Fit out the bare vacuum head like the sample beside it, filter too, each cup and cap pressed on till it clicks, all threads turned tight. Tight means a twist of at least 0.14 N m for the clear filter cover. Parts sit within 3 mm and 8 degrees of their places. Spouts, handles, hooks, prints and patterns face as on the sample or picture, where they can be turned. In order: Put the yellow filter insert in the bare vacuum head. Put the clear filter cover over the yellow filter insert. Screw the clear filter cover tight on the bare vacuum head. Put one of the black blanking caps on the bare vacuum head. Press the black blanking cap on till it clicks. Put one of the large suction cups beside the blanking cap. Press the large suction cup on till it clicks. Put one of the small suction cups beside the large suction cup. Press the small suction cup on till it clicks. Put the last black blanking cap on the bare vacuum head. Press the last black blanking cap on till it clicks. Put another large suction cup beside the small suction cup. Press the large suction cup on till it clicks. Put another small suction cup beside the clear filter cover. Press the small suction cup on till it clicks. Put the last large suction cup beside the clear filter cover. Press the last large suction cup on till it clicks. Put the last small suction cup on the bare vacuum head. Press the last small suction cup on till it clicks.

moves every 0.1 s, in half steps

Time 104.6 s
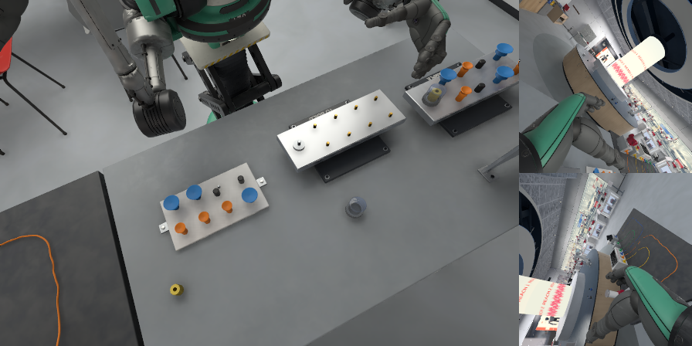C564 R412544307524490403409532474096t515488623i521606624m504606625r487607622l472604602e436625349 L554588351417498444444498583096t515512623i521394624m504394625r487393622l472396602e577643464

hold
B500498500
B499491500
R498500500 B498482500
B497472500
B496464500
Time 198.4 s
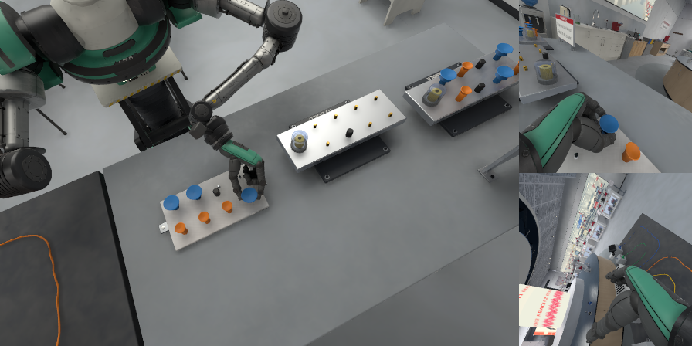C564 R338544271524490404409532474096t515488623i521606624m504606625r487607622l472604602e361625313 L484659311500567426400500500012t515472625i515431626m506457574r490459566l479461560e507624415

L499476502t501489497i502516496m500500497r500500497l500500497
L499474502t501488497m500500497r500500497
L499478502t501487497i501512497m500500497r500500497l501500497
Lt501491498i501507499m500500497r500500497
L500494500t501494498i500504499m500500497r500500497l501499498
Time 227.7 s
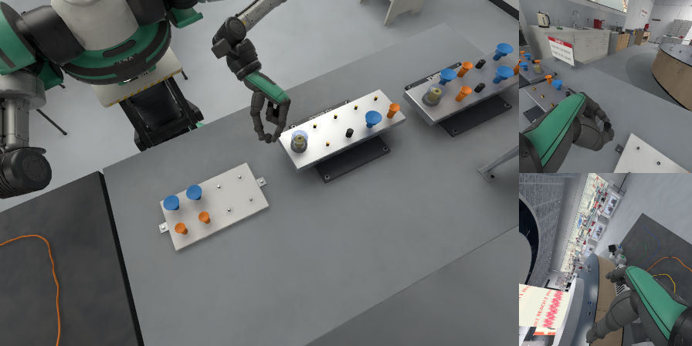C564 R338544271524490404409532474096t515488623i521606624m504606625r487607622l472604602e361625313 L497633335487574434402501521003t516466624i516440625m507455563r490457556l478459551e514610449

L600500559500470500500t501495499i501505499m500500501r500500501l500500501
L598500559500470500500t501495499l501500501
L598500559500470500500m500501502
L598500559500470500500r500500501l501500501
L598500559501470498500
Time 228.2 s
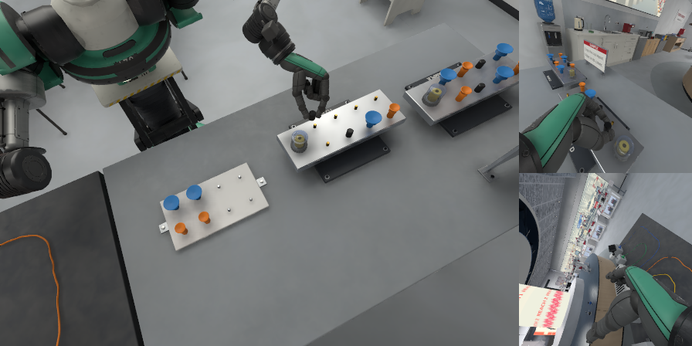C564 R338544271524490404409532474096t515488623i521606624m504606625r487607622l472604602e361625313 L525633352505574433400500492003t516466624i516440625m507456565r490458557l479459552e510607465

L598500559501470498500
L598502559500470500500
L597504558500472500500
L584516549500476500500
L569530538500482500500
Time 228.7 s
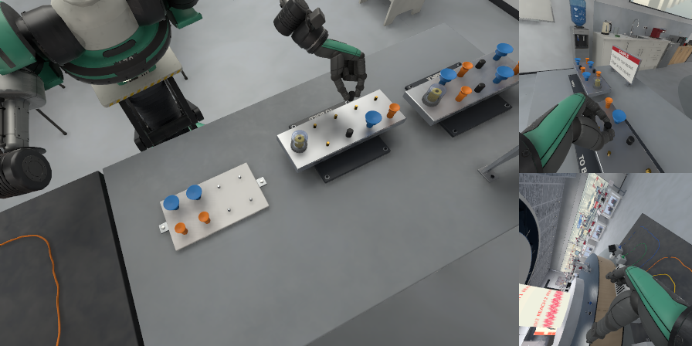C564 R338544271524490404409532474096t515488623i521606624m504606625r487607622l472604602e361625313 L549635365521574436405501470003t516466624i516440626m507456565r490457558l479459552e507605473

L545542526i501507498
L525544515501496498500i501506498
L509536506
L501524502
L500510500
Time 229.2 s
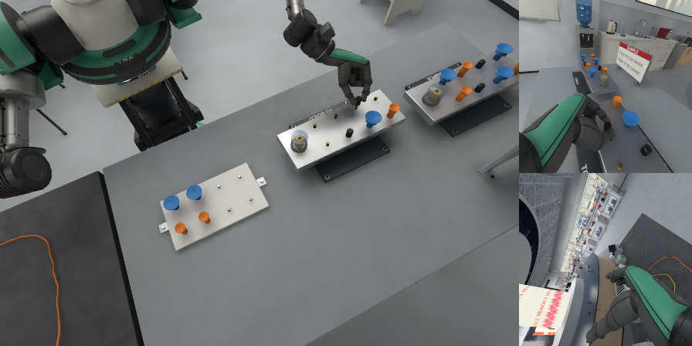C564 R338544271524490404409532474096t515488623i521606624m504606625r487607622l472604602e361625313 L554644368523574437406501467003t516466624i516440625m507456565r490457558l479459552e506605475

hold
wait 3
L500504500
L502508501
L501514502
L501514502
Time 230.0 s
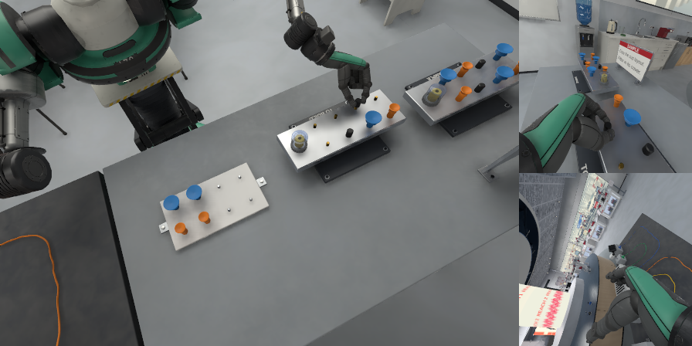C564 R338544271524490404409532474096t515488623i521606624m504606625r487607622l472604602e361625313 L554646368523574437406502467003t516466624i516440625m507456565r490457558l479459552e506606474

L499514502
L500512500
L500508500
L500504500
L500500500
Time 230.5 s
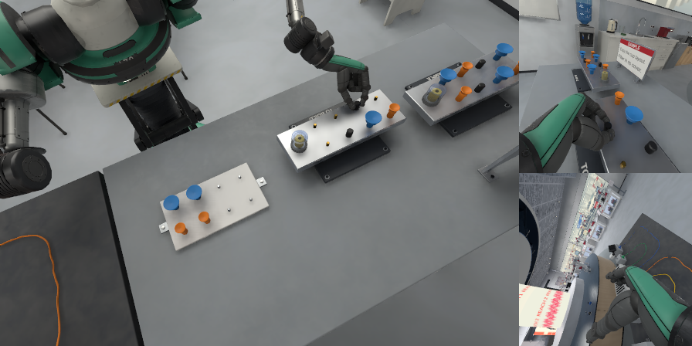C564 R338544271524490404409532474096t515488623i521606624m504606625r487607622l472604602e361625313 L554648368523574437406501467003t516466624i516440625m507456565r490457558l479459552e506606474

hold
hold
L500500500t500497499i500503499
L500502500t500499500i500501500
L499502502t500501500i500499500
